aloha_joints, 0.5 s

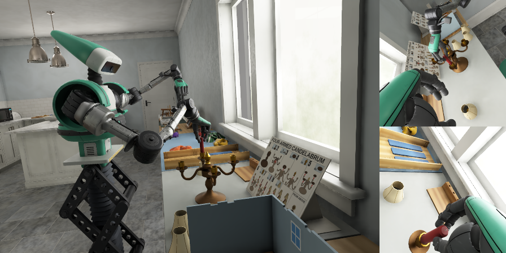R joints 53 13 -54 98 40 -78 19, 475 94 269, 1 4 -100, 71 70 3, 14, tips 15 34 124, 24 63 125, 6 62 124, -10 43 56, -22 41 51. L joints 81 84 -52 88 123 -101 -59, 381 422 465, 0 0 -100, -28 96 0, 41, tips 15 -19 124, 24 -75 126, 6 -75 125, -10 -40 66, -21 -39 60. Torso joints 360. Base. Camera 396 -1133 538, 2 99 -16, 100 -3 -8
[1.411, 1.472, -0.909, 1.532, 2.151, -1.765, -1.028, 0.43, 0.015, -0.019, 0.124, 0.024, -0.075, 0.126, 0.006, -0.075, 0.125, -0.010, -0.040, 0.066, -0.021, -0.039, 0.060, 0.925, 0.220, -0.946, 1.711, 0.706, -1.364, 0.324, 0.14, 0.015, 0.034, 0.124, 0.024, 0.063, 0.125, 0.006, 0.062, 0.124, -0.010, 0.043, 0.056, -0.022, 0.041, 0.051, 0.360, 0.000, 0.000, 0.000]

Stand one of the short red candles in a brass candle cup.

[1.411, 1.472, -0.909, 1.532, 2.151, -1.765, -1.028, 0.43, 0.015, -0.019, 0.124, 0.024, -0.075, 0.126, 0.006, -0.075, 0.125, -0.010, -0.040, 0.065, -0.021, -0.039, 0.060, 0.925, 0.219, -0.946, 1.711, 0.706, -1.364, 0.324, 0.30, 0.015, 0.024, 0.124, 0.024, 0.070, 0.125, 0.006, 0.070, 0.124, -0.010, 0.041, 0.058, -0.022, 0.040, 0.054, 0.360, 0.000, 0.000, 0.000]
